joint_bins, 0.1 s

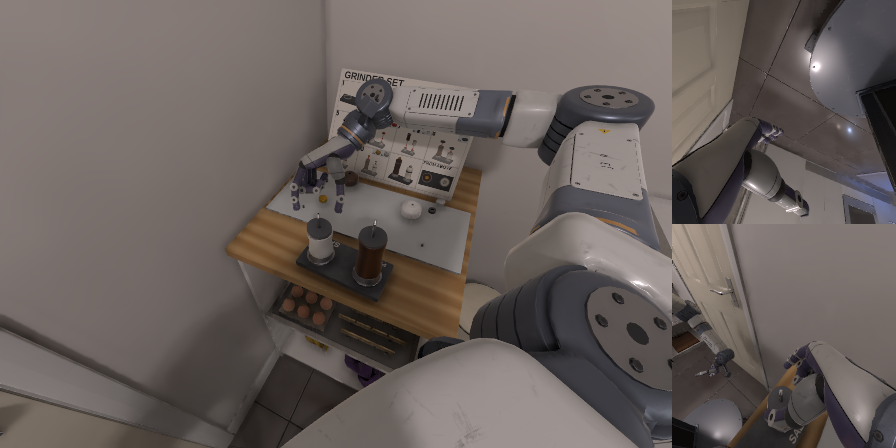R joints 102 73 -108 100 141 -63 -24, 455 -258 1039, -45 40 -80, 67 74 0, 45, tips 15 5 124, 15 88 125, 6 44 74, -10 40 66, -21 39 59. L joints 20 33 -83 80 58 -92 70, 117 216 583, -98 2 -21, -19 -46 87, 96, tips 15 12 123, 21 -106 124, 4 -106 125, -13 -107 122, -28 -104 102. Torso joints 701. Base. Head -37 47. Camera 113 -48 1413, 55 -41 -73, -60 -80 0

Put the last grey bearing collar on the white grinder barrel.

128 128 128 128 128 128 128 120 128 128 128 128 128 128 128 128 128 128 128 128 128 128 128 128 128 128 128 128 128 128 255 128 128 128 128 128 128 128 128 128 128 128 128 128 128 128 128 128 128 128 128 128
